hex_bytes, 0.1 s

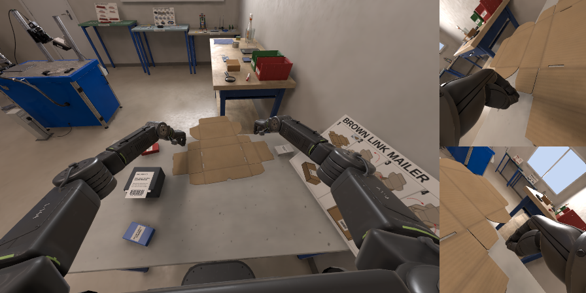R 201 550 604, -7 99 16, -37 -17 91, 0, tips 12 40 103, 17 43 106, 5 41 105, -10 42 102, -23 44 92. L -200 574 536, 1 100 -1, -49 0 -87, 0, tips 12 -41 103, 17 -45 106, 4 -42 105, -11 -42 102, -23 -44 92. Base. Camera 609, 0 74 67, 100 0 0

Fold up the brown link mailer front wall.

800800800800800800FFF7EE78C83580F8418277FC81E81F8008008008008008007FA803802800800800FFF7F787A8327FF7BE81B7F57E580E800800800800800800800800800
